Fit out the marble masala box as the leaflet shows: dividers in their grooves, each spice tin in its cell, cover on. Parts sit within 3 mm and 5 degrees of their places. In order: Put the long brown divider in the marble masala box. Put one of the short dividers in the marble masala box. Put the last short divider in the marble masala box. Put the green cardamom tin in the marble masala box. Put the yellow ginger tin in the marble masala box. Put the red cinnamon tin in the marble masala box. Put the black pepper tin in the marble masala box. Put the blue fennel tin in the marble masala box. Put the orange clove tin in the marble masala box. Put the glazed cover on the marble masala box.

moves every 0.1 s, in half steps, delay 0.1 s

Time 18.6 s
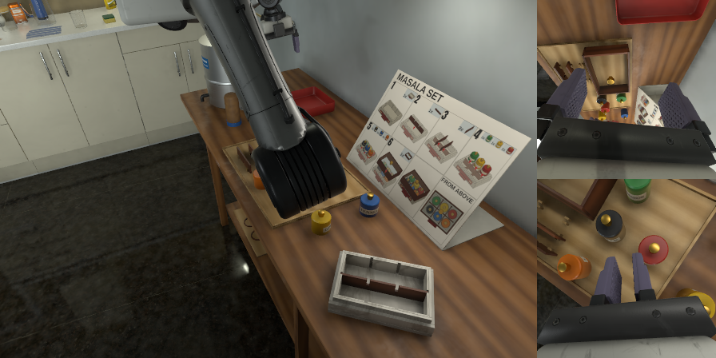C538 R509649447528572563591502458018e505575346 L506610554514599490598488518094e419574572

R459496568500464500500
R459496568502464499500
R459496568502462499500
R460496568500462500500
R460496568500464500500
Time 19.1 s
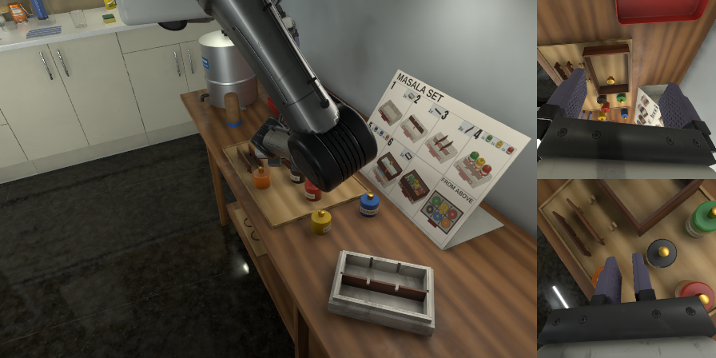C538 R497648466505571570600501492018e518578363 L506611554514599490598488518094e419574572

R459496568500464500500
R456498567500462500500
R460504566502462499500
R461510563502464499500
R468522554500472500500
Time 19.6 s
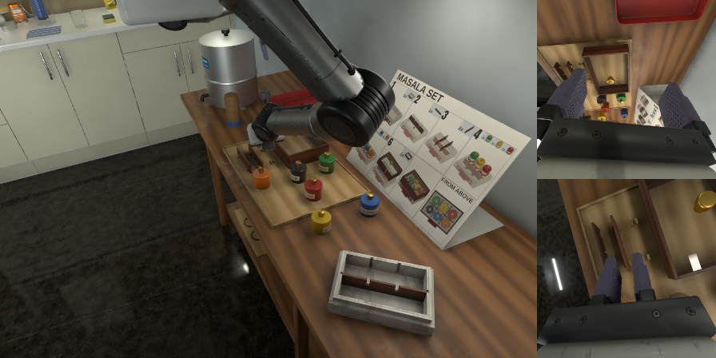C538 R485649486480571568596500529018e533576395 L506610554514599490598488518094e419574572

R477530539500478500500
R486528519
R496520506500496500500
R499512498
R500506500
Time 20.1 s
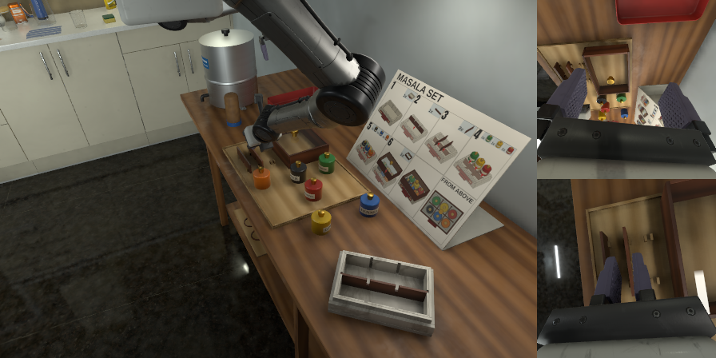C538 R482655491473571565592500539018e532576405 L506610554514599490598488518094e419574572

hold
hold
hold
R500520500
R499540498
R497546499
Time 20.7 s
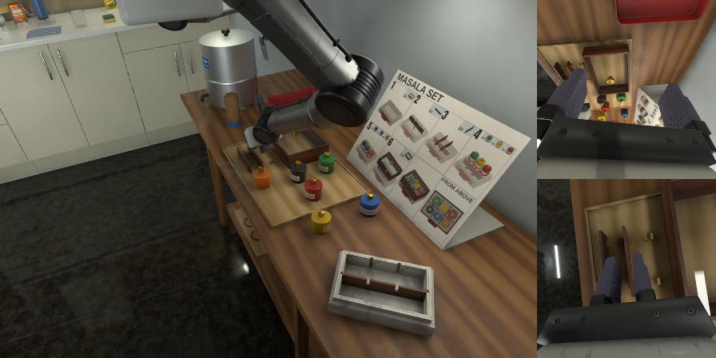C538 R482658491473571565592500539018e529578405 L506610554514599490598488518094e419574572

R498542501
R500532500
R500520500
R502510499
hold
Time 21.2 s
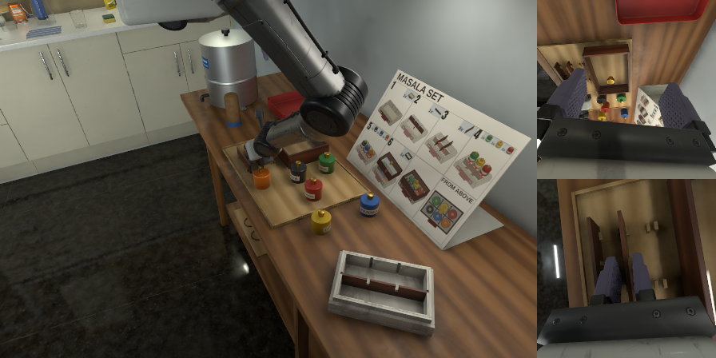C538 R482666491473571565592500539018e525582406 L506610554514599490598488518094e419574572

R500502500
R500502500498500501482
hold
hold
hold
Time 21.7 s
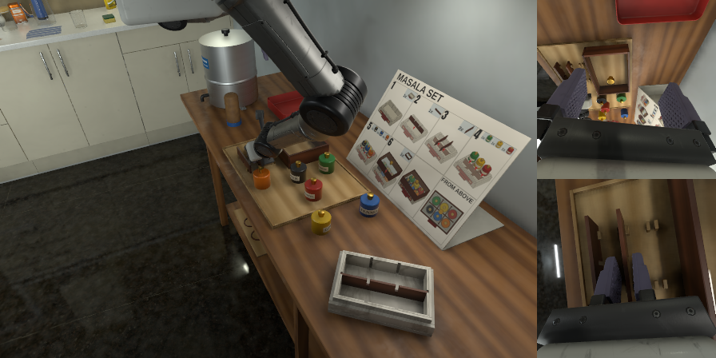C538 R482667492473571565592500539018e525582407 L506610554514599490598488518094e419574572

hold
hold
hold
hold
R500480500
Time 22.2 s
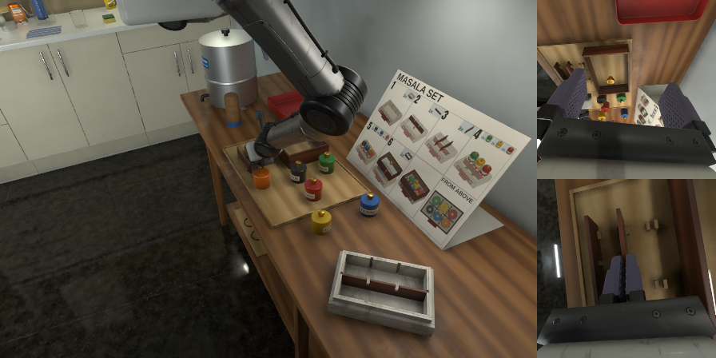C538 R482667491473571565592500539004e525582407 L506610554514599490598488518094e419574572

R501458497
R510442481500502500500
R520436464500504500500
R534446439500510500500
R546460421502514499500e517478392
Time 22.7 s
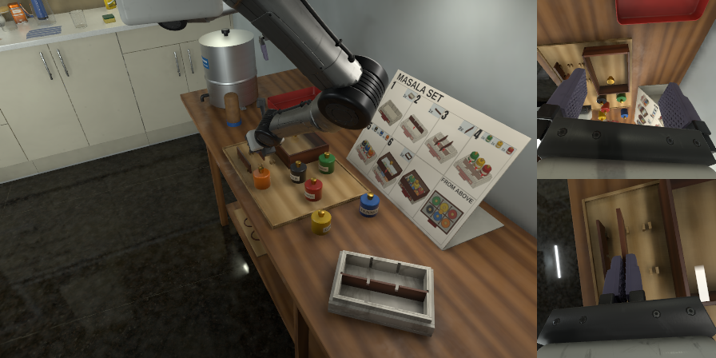C538 R485654486474571565593500536004e533576402 L506610554514599490598488518094e419574572

R551476408503514501500e503480378
R554486405501514502500e493476382
R554492405500516500500e487472387
R554494405500516500500e481472393
R552496404500516500500e476468398
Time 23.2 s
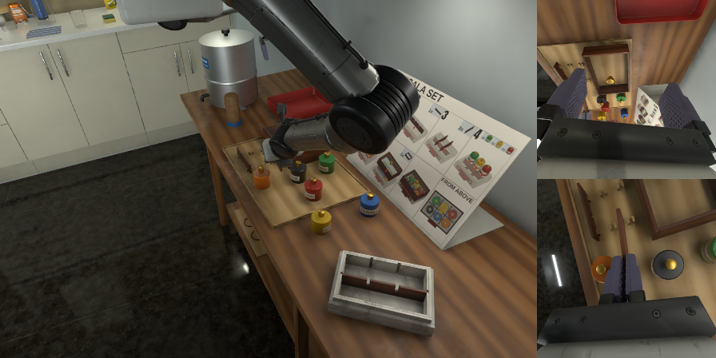C538 R499649461484571569597500523004e534569372 L506610554514599490598488518094e419574571

R554496405500516500500e472466403
R554496405500516500500
R554494405500516500500
R552494404500516500500
R552496404500514500500
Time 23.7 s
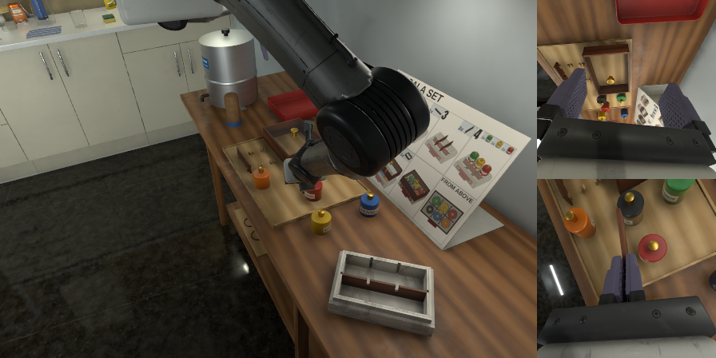C538 R515647432495571570600500507004e524557342 L506610554514599490598488518094e419574571

R553496406500514500500
R554496405500516500500
R554494405500516500500
R553494406500516500500
R554494405500516500500
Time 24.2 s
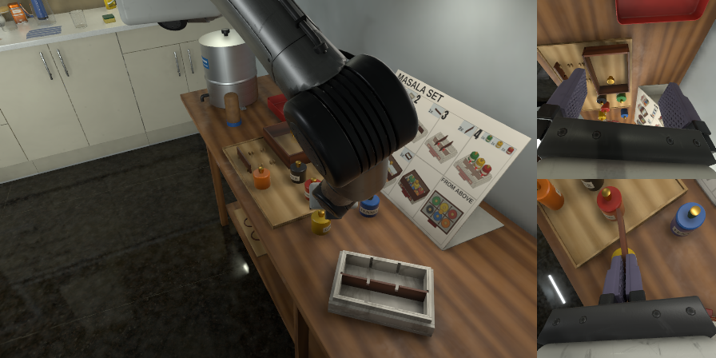C538 R528646409504571570600501494004e516549330 L506610554514599490598488518094e419574571

R552496404500516500500
R554496403499516498500e474474474
R553496406499514498500
R555496407500514500500
R553502406500516500500
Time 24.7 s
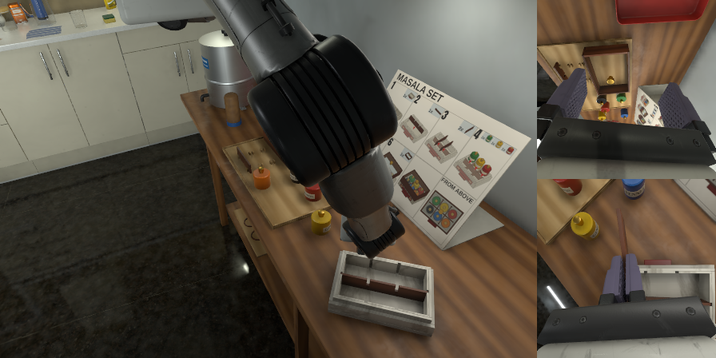C538 R542644383514571569598500480004e508542321 L506610554514599490598488518094e419574571

R553514406500516500500
R549526412500514500500
R536540438500510500500
R519550467499506498500
R506544489
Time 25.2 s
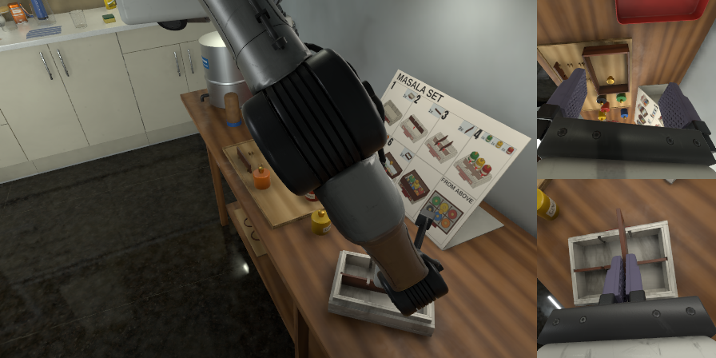C538 R554651362522571567595501469004e506545322 L506611553514599490598488518094e419574571

R501528497
R502514499
R500508500
hold
hold
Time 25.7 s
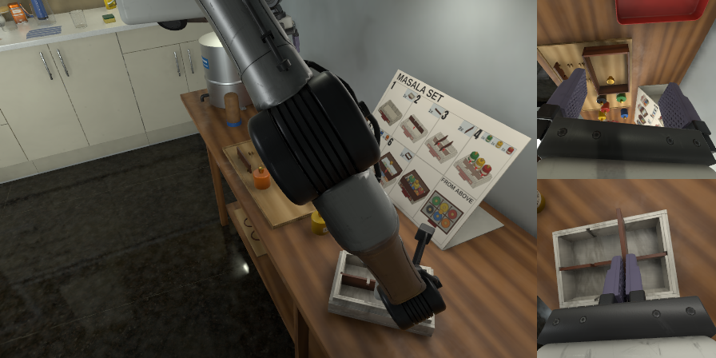C538 R554656361522571567595500468004e507551326 L506610554514599490598488518094e419574571

hold
R500506500
R500512500e507506508
R499516503
R501514502
hold
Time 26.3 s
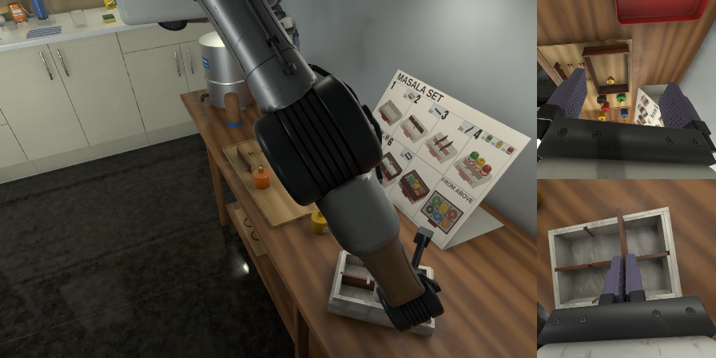C538 R554659361522571567595500468004e508553327 L506610554514599490598488518094e419574571

R500502500
hold
hold
R500512500
R500524500
R500528500
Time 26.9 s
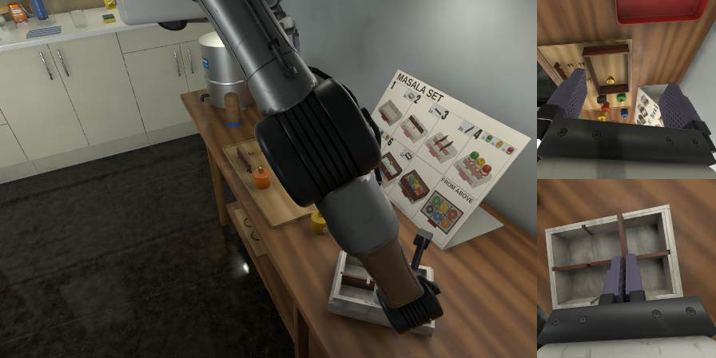C538 R554661361522571567595500468004e508556330 L506610554514599490598488518094e419574571

R500522500
R500516500498502501500
R500512500500502500514
R500506500500500500500
hold
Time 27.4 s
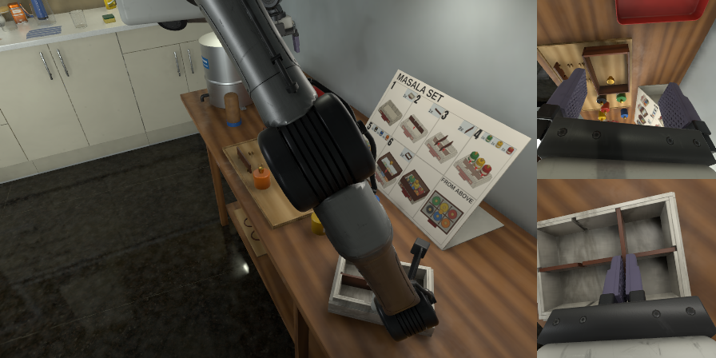C538 R554666361523571567595500468004e508560332 L506610554514599490598488518094e419574572

hold
hold
hold
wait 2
R500476500
R495452509500498500500
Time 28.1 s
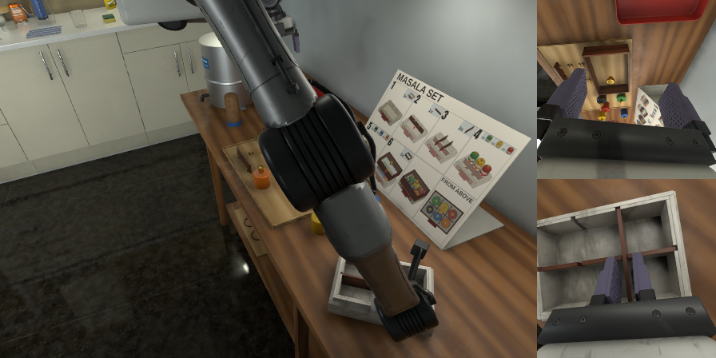C538 R554666361522571567595500468018e508560333 L506610554514599490598488518094e419574572

R479442532500494500500
R457448565500490500500
R444464587500486500500
R440478593500484500500e503482492
R441488595500484500500
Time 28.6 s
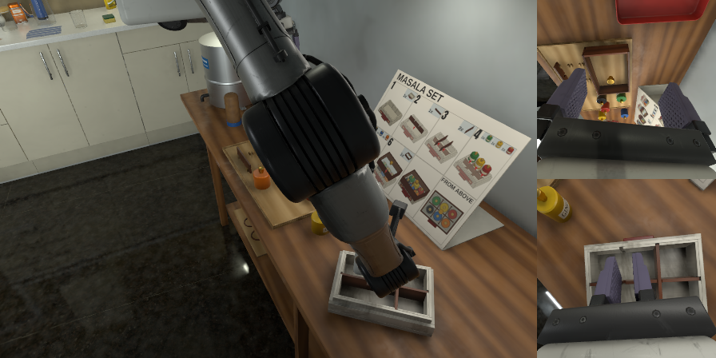C538 R545653376517571568597500476018e506548323 L506611554514599490598488518094e419574572

R440492593500484500500
R439494594501484502500
R439494596501484502500
R441494595500484500500
R439494594500484500500
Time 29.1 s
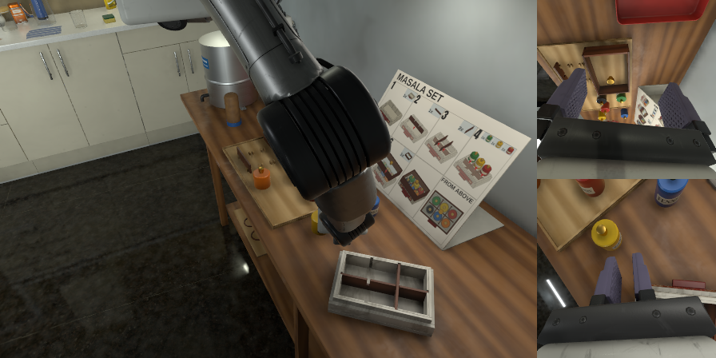C538 R529651401507572569600500490018e509550326 L506610554514599490598488518094e419574571

R440494593500486500500
R440494593500486500500
R439494594500484500500
R439494594498484501500e538534558
R440494593498484501500
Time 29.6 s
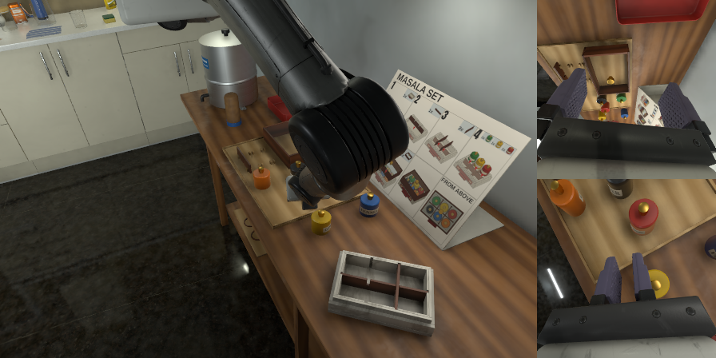C538 R512650427497572569600500505018e517557336 L506610554514599490598488518094e419574571

R439496594498484501500
R440494593500484500500
R440494593500484500500
R440494591500484500500
R439494594500484500500
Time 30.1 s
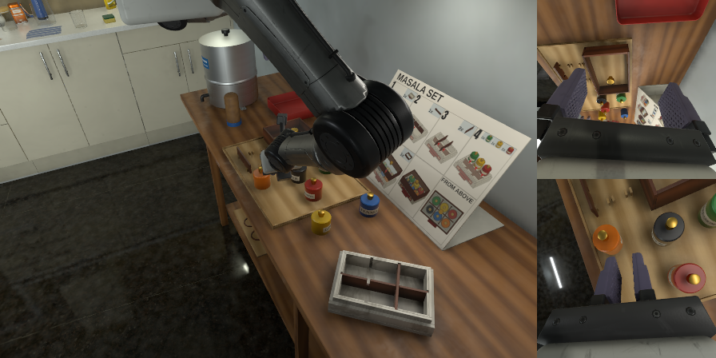C538 R496648452487573568598500519018e526567356 L506610554514599490598488518094e419574571

R440496593498486501500e514534600
R440496593498486501500e509532604
R440502591500484500500e505528608
R443508590500484500500e497524611
R451520576500488500500e489522595
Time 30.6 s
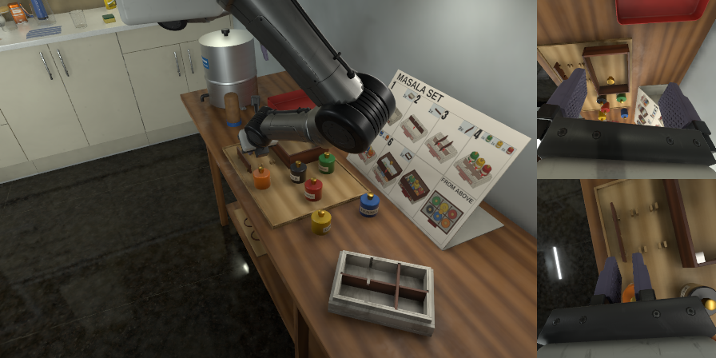C538 R479648477477573565594500533018e530576384 L506610554514599490598488518094e419574571

R462528556500490500500e482520574
R480528530e484514541
R493520509e489508515
R500514500e493504503
R499508498e496502501
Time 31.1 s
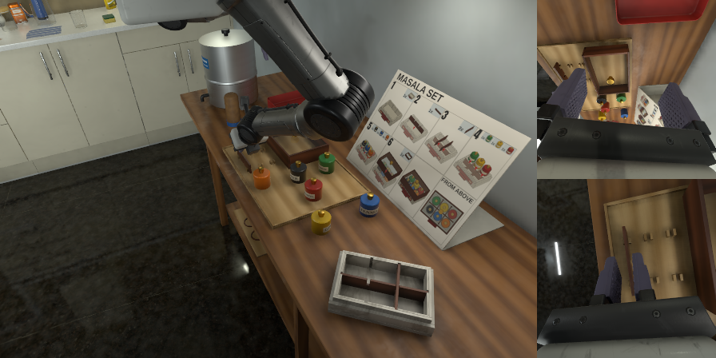C538 R473654488474573563592500539018e526581400 L506610554514599490598488518094e419574571

Re500502500
hold
R502500499
hold
R500504500
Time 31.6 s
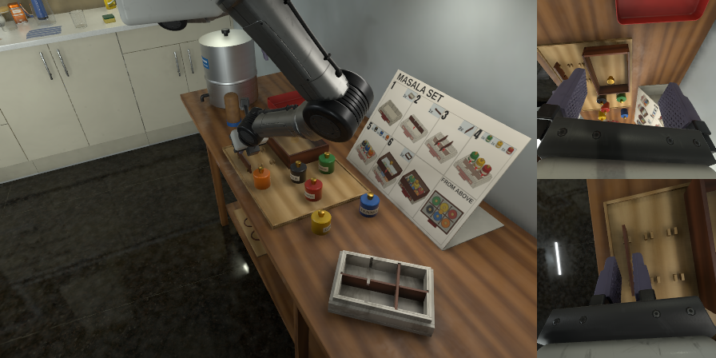C538 R473655488474573563592500539018e526581401 L506610554514599490598488518094e419574572

R500520500
R500536500498498501500
R500544500
R500542500
R497532499
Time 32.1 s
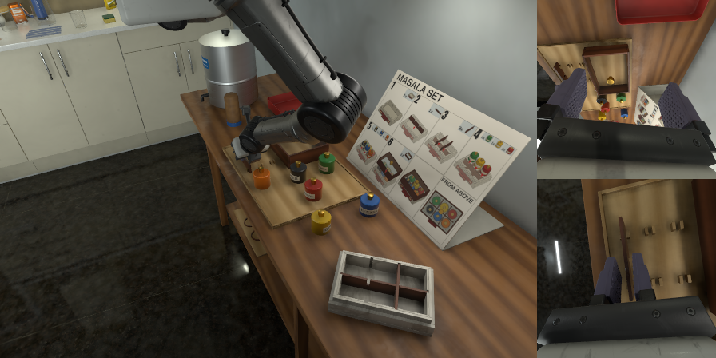C538 R473664488473573562592501539018e522584403 L506610554514599490598488518094e419574572

R500520500
R503510501
R500504500
hold
hold
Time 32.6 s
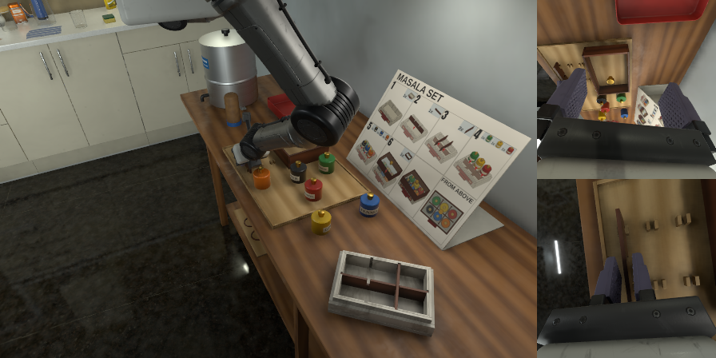C538 R473667488473573562592501539018e521585403 L506610554514599490598488518094e419574572

R502500499500500500482
hold
R500502500
hold
hold
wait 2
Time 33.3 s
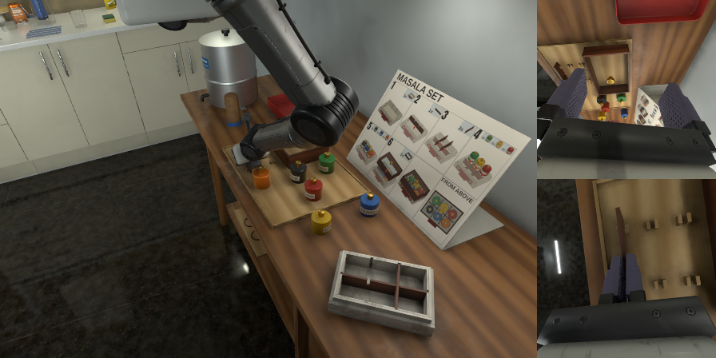C538 R473667488473573562592501539005e521585403 L506610554514599490598488518094e419574572

hold
R500480500e504496490
R500458500e516488487
R503446497e529480486
R506440493502502499500e532478483
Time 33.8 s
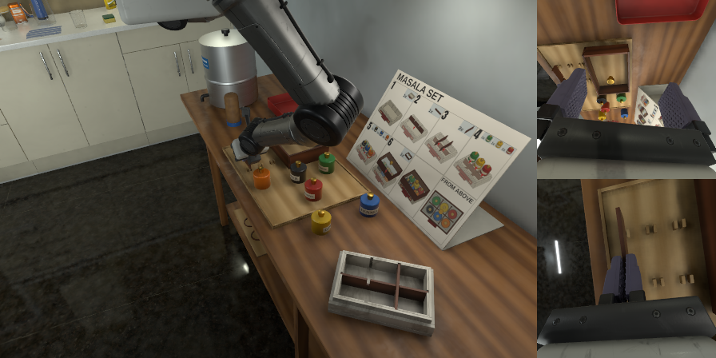C538 R473661487473573562592501539004e522584402 L506610554514599490598488518094e419574571

R516434470500506500500e534474456
R530436445500508500500
R543452425500512500500
R549470413500516500500
R551486408500516500500
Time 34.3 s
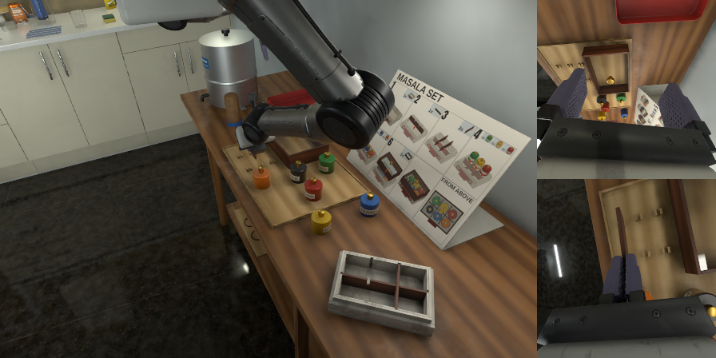C538 R480646475478573564595500532004e531576387 L506610554514599490598488518094e419574571

R553496406500516500500
R553500407501516502500
R553502406501516502500
R553502406502516499500
R551500406500516500500e459462404
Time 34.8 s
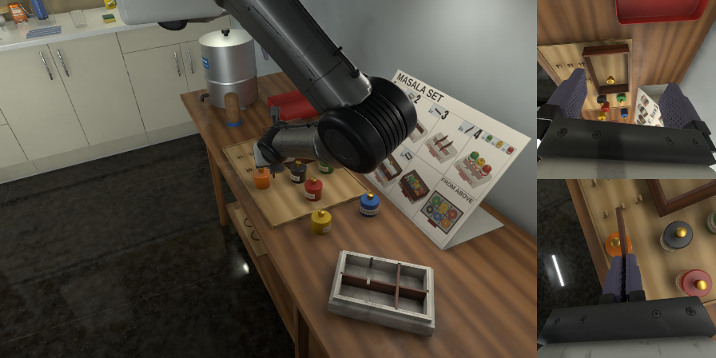C538 R494645449487573567598501518004e528567358 L506610554514599490598488518094e419574571

R551500406500516500500e458460411
R555502407500516500500
R555502407500516500500
R553500407500516500500
R551500406500518500500
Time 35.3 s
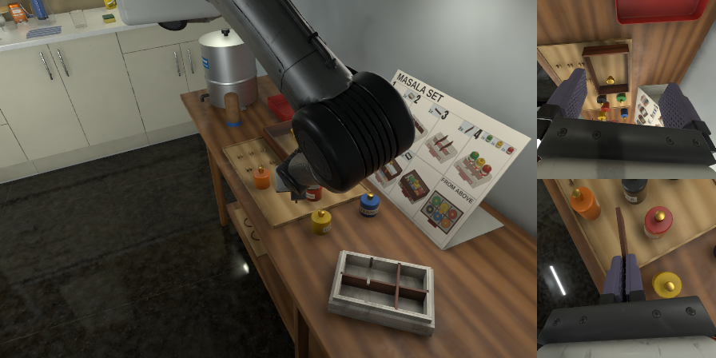C538 R510645421499573568600501501004e516553332 L506610554514599490598488518094e419574572

R553502406500518500500
R553502406500516500500
R553500407499516498500
R553500407499516498500
R553502406500516500500
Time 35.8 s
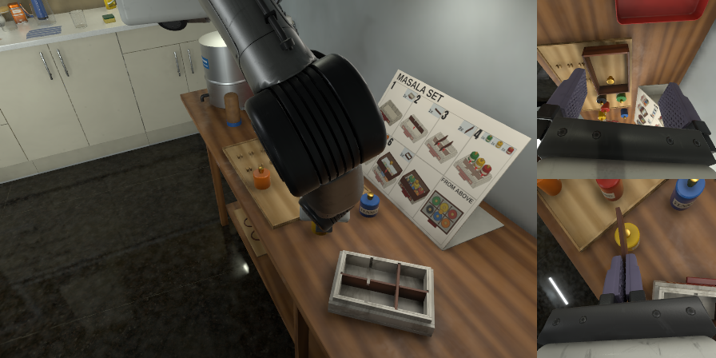C538 R523645398508573567599501487004e506545322 L506610554514599490598488518094e419574571

R553504406500516500500
R551506406500516500500e484484487
R551514408500516500500
R550524415500516500500
R535538436500512500500
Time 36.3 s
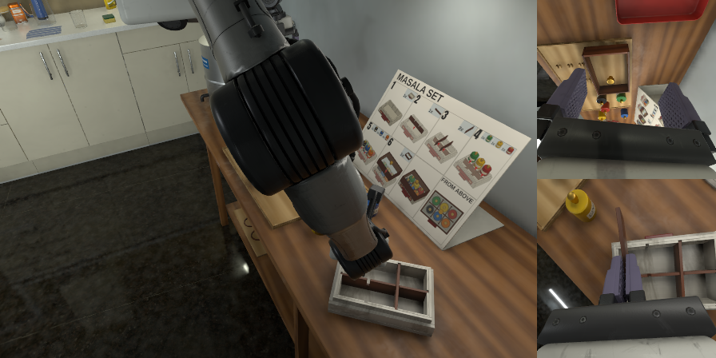C538 R537647373518573566596501473004e500541317 L506610554514599490598488518094e419574571

R520546464
R509538486497504499500
R503524497
R499512498500500500500
R500506500
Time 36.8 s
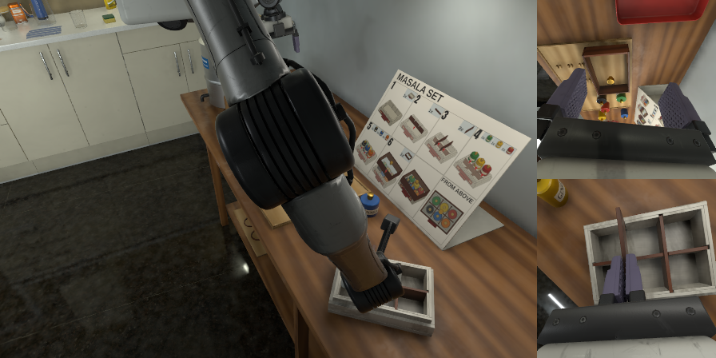C538 R541656366521573565595500468004e500548321 L506610554514599490598488518094e419574571

R500502500
R500502500
hold
hold
R500506500
R500512500
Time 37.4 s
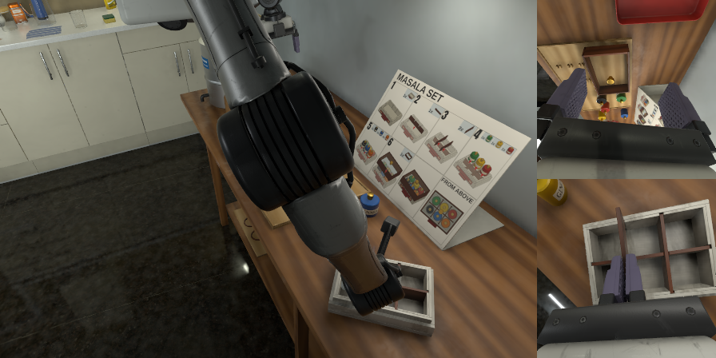C538 R541657365521573565595501468004e500549321 L506610554514599490598488518094e419574571

R501514502
R501512502
R500508500
hold
hold
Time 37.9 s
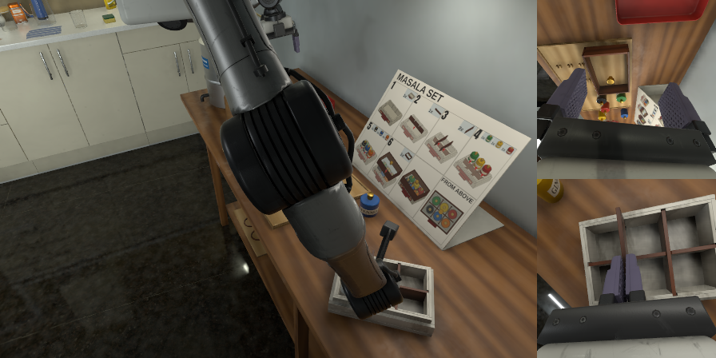C538 R541660366521573565595501468004e500551323 L506610554514599490598488518094e419574571

hold
R500510500
R500522500
R500526500
R500524500
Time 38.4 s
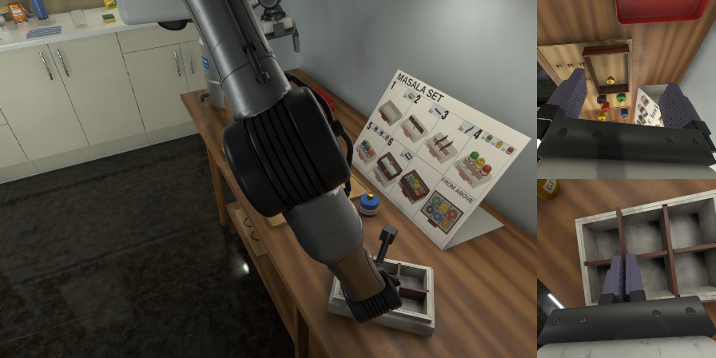C538 R541663366521573565595501468004e500553324 L506610554514599490598488518094e419574571

R500518500
R500510500500500500514
R500504500
hold
R500502500
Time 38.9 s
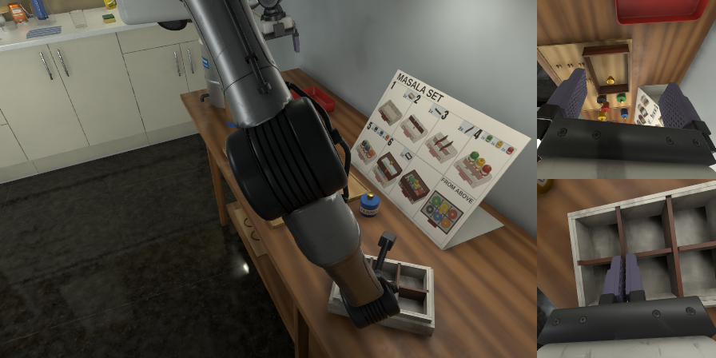C538 R541666366521573565595501469006e500557327 L506610554514599490598488518094e419574571

hold
hold
hold
hold
R501476502
R499450509500502500516
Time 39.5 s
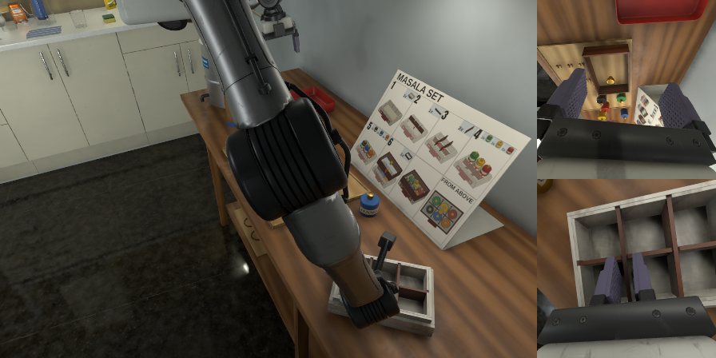C538 R541666366521573565595501468018e500557327 L506610554514599490598488518094e419574571

R500440537499508498500
R497442572501514497500
R495454599504518499500
R495468605504518499500
R496478607503518497500
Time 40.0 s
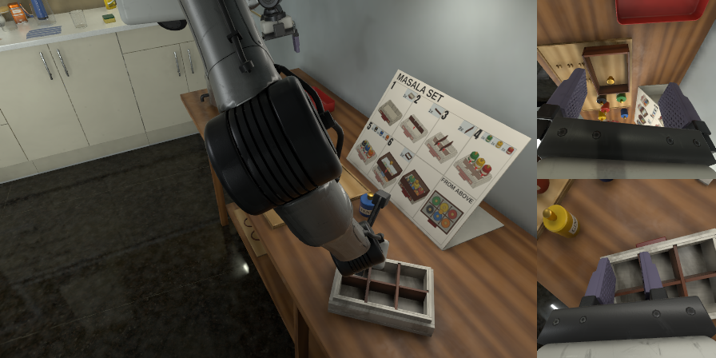C538 R540652382529572563591500458034e497549321 L506610554514599490598488518094e419574571

R495482610503520497500
R494486608504520499500e452566530
R496486607505520496500e447574541
R494486608503520497500e449578551
R496484607503522497500
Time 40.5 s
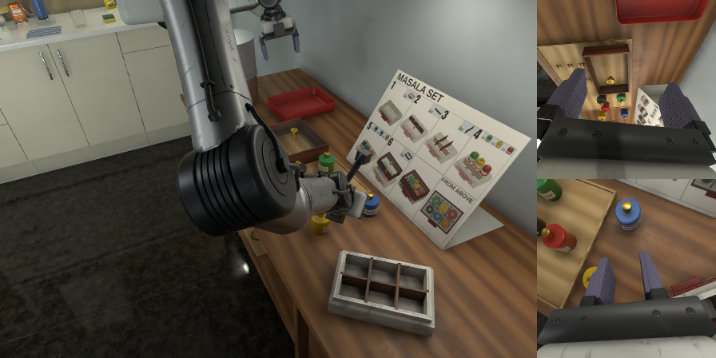C538 R539647414543569558581499441034e485568330 L506611554514599490598488518094e419574571

R496484607503520497500
R496484607503520497500
R496484609503520497500
R494486608503520497500e452570601
R494486608504520499500e452564610
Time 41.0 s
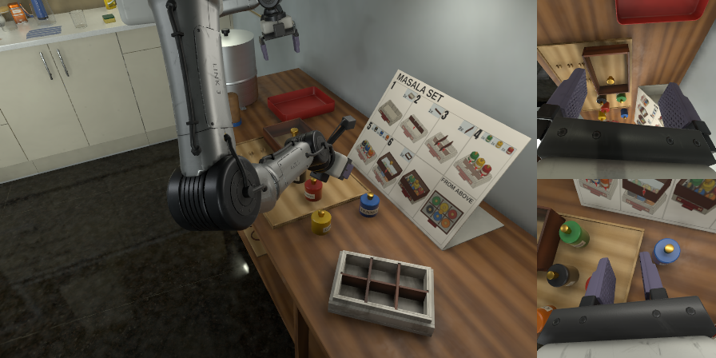C538 R538643444555566550568499427034e473588353 L506610554514599490598488518094e419574572

R494488608504520499500
R496490609503520497500
R493498606503520497500
R493512589503518497500
R496524566501512497500e470512592
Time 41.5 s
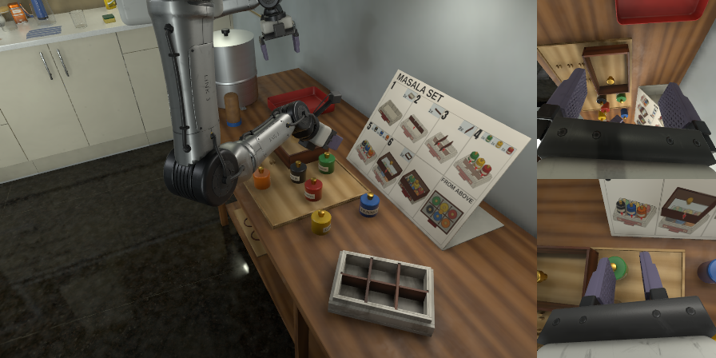C538 R536642472565564541553500415034e463599384 L506610554514599491598488518094e419574572

R499526535500506500500
R498520512
R498514501
R500508500
hold
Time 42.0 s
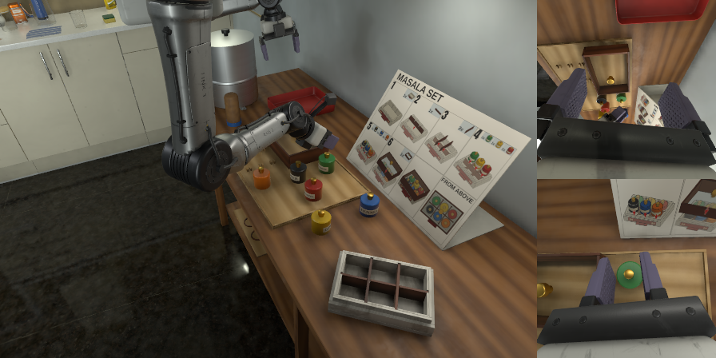C538 R536647476566564539551500414034e461600392 L506611554514599490598488518094e419574571

hold
hold
hold
R502516506
R506534509
R506540509
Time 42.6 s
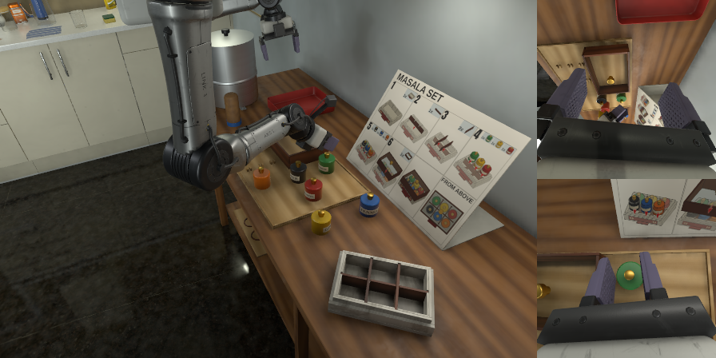C538 R536650477566564539551500414034e461600393 L506611554514599490598488518094e419574572

R503538503
R503528501
R500516500
R500508500
hold
